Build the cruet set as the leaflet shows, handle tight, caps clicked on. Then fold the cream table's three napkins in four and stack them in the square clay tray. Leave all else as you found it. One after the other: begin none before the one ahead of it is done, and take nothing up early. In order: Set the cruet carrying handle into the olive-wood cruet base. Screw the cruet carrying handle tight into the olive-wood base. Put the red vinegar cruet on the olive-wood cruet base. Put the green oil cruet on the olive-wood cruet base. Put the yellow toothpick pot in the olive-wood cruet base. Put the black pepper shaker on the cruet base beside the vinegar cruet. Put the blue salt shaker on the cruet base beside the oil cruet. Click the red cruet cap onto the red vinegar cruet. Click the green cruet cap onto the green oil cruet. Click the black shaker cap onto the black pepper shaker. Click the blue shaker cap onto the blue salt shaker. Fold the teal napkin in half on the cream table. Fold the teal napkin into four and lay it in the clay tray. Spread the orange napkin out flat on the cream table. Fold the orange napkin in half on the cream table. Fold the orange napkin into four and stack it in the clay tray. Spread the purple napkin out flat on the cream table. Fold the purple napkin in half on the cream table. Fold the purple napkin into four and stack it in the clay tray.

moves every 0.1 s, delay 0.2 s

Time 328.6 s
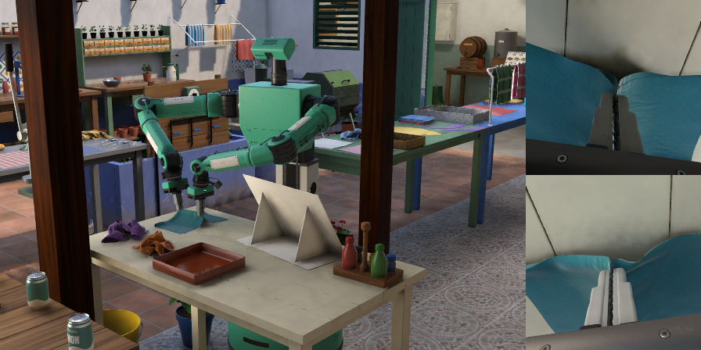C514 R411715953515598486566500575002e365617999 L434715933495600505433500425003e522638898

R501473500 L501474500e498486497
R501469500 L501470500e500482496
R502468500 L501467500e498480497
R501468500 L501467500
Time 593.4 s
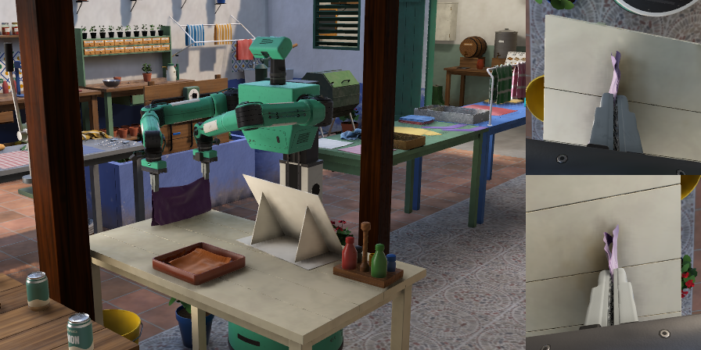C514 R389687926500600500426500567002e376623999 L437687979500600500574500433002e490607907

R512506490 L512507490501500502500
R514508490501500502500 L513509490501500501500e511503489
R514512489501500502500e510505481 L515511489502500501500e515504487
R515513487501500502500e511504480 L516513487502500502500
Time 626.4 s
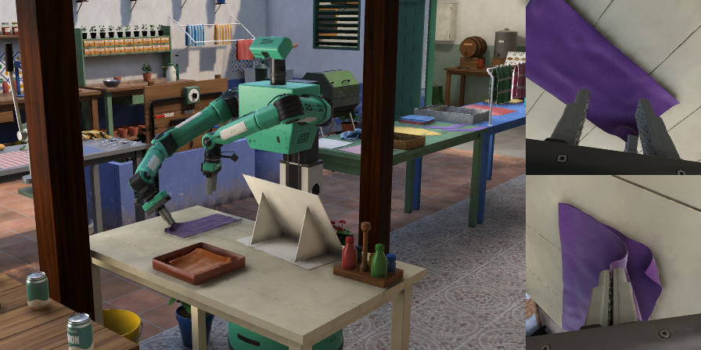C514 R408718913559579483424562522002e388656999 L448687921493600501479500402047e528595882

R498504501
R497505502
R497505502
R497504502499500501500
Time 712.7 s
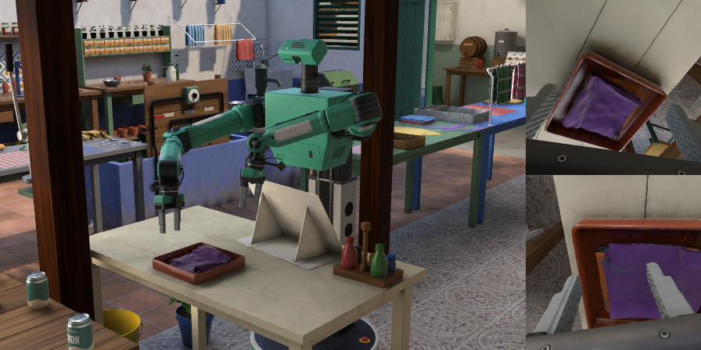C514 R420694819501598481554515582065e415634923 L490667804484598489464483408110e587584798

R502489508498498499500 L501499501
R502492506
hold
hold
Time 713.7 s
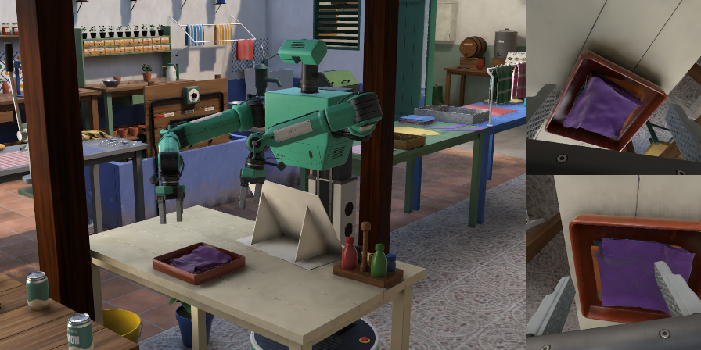C514 R421688824503597478552518584080e411632929 L490667804484598489464483408110e587584798

hold
R501496506500501500503
R501493513500503499506
R502489520500505499500
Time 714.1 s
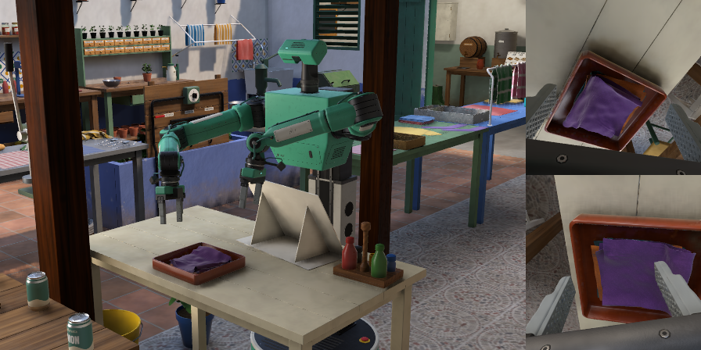C514 R421688823503597478552518584082e411632929 L490667804484598489464483408110e587584798

R503486525501506500505
R503484529501507500500
R503484530501507499504
R504484531501508499500
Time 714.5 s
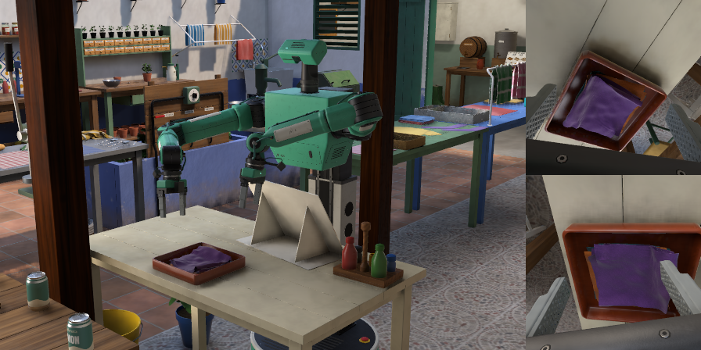C514 R421684832502598478558517580091e408631935 L490667804484598489464483408110e587584798

R504483530501508500505
R504483530501507500500
R503484530502507499504
R503484530502507499500
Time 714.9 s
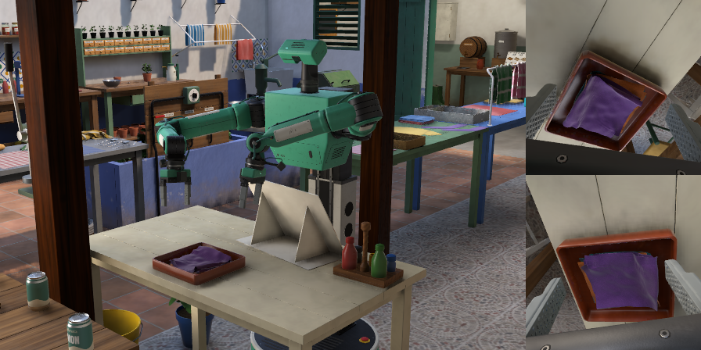C514 R422677844499598479567516573100e404628946 L490667804484598489464483408110e587584798

R504484530501508499504
R504485528501507500500
R503486525501506500500
R502489519501504499500
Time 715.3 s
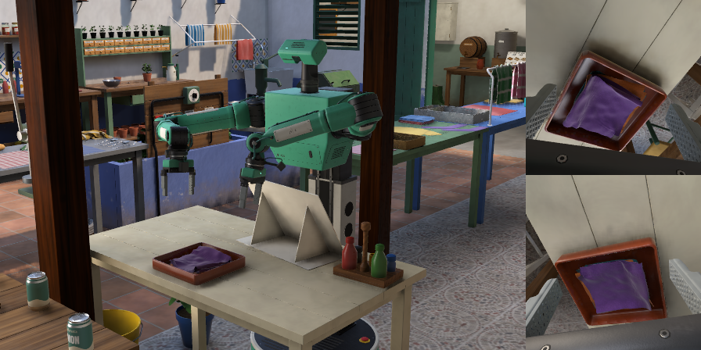C514 R423671857498598480574515565108e401626956 L490667804484598489464483408110e587584798

R502493513501503499500
R502496507
hold
hold
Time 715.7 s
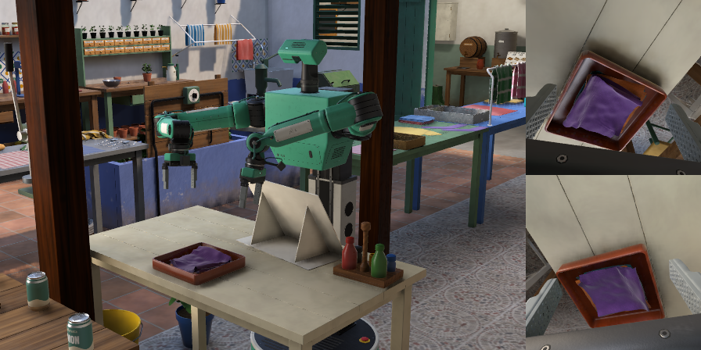C514 R424667863498598481578514561108e400624963 L490667804484598489464483408110e587584798

hold
hold
hold
hold
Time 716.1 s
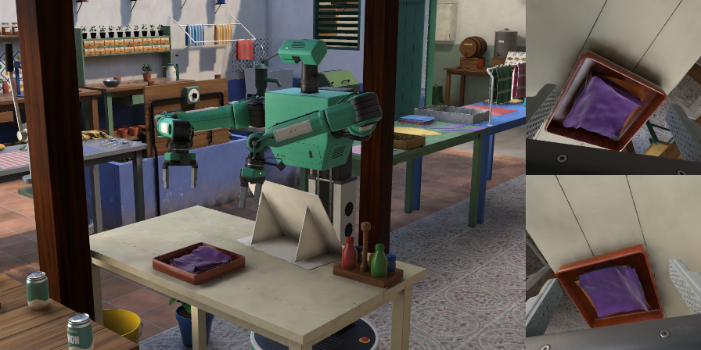C514 R424667864498598481578513561108e400624963 L490667804484598489464483408110e587584798

hold
hold
hold
hold
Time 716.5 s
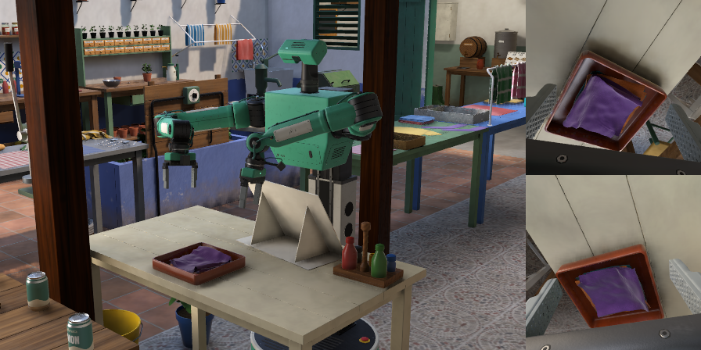C514 R424667864498598481578513561108e400624963 L490667804484598489464483408110e587584798

done
